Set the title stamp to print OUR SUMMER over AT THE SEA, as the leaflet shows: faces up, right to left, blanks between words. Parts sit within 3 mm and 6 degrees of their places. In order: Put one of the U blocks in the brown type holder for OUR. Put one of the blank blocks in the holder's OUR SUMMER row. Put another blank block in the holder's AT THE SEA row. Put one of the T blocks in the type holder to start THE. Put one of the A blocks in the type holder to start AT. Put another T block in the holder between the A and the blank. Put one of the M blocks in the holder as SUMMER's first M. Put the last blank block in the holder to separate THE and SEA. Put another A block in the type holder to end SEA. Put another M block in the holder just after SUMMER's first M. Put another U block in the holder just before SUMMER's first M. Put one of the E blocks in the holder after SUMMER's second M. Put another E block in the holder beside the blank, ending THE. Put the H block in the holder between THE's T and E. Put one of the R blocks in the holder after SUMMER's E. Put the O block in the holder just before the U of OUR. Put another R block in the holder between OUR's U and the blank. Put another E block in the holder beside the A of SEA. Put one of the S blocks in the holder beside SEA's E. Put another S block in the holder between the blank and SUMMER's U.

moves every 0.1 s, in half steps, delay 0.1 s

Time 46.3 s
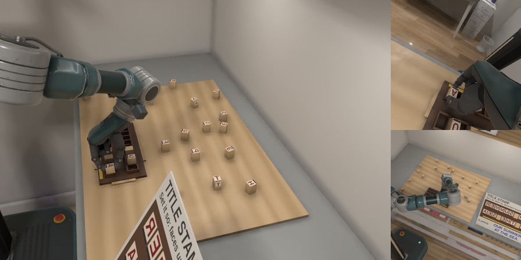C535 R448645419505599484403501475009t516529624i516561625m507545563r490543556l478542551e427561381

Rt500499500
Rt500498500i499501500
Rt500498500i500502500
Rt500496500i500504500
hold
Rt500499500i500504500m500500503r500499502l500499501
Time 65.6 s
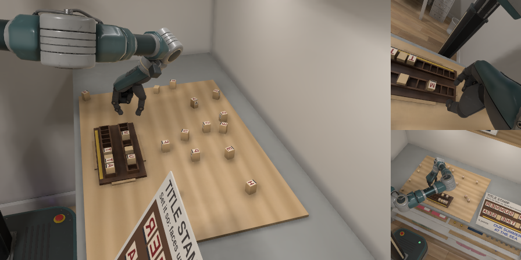C535 R456633471497600498401498516021t515522624i515572625m506543574r490541565l479539558e442558410

R520498606493578501500e510498540
R521500604493580501500
R521500604495580502500
R519502603496580503500
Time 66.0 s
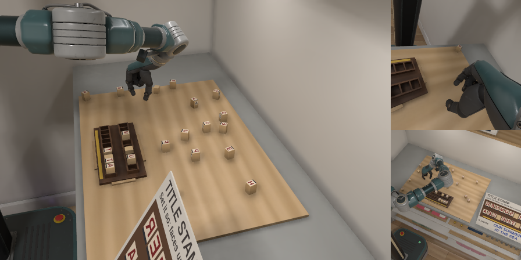C535 R461632494493600494427499569021t515522624i515572625m506543574r490540566l479539560e445558419

R522502603496580503500
R522500603497580505500
R521502600497576505500
R519516587498568504500
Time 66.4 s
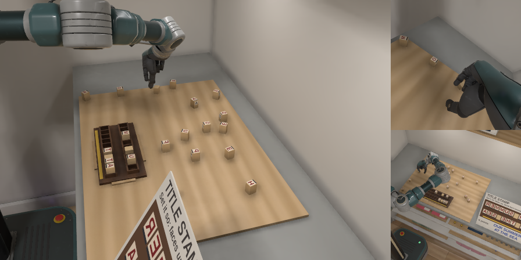C535 R466632513486599496472500596021t515522624i515572625m506543574r490540566l479539560e446556426

R514532571501556503500
R508540548502538501500
R505540528501524498500
R502526513501512498500
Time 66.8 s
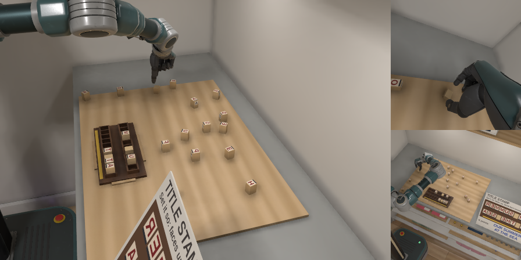C535 R469638529482598502512500599021t515522624i515572625m506543574r490540566l479539560e446554438

R497508505
hold
hold
hold
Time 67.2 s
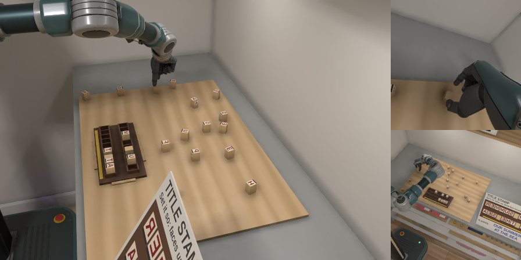C535 R470641531483598504518499598021t515522624i515572625m506543574r490540566l479539560e446555440

R497502501
R496512498498500499500
R497522496498502499500t500502500i500497500
R497528496t500504500i500495500
